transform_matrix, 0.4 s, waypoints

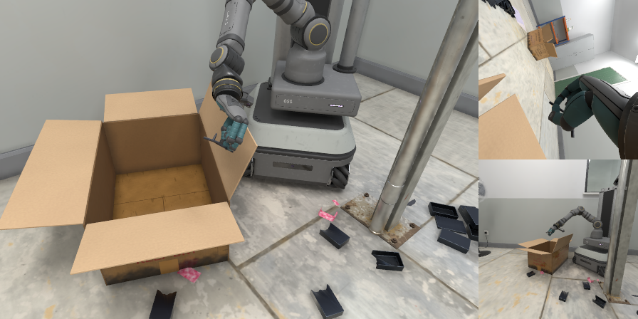R 632 -167 423, 56 -17 -81, 75 53 40, 0, tips 15 31 90, 16 43 92, 5 38 54. Camera 1143 -77 784, -80 -10 -59, -15 99 3
matrix: -0.360 0.745 0.561 0.632 0.829 0.531 -0.174 -0.167 -0.428 0.403 -0.809 0.423; gripper: 0.000; thumb: 0.015 0.031 0.090; index: 0.016 0.043 0.092; middle: 0.005 0.038 0.054

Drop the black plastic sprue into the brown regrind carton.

matrix: -0.610 0.673 0.419 0.531 0.632 0.732 -0.256 -0.287 -0.479 0.108 -0.871 0.320; thumb: 0.015 0.035 0.088; index: 0.017 0.039 0.089
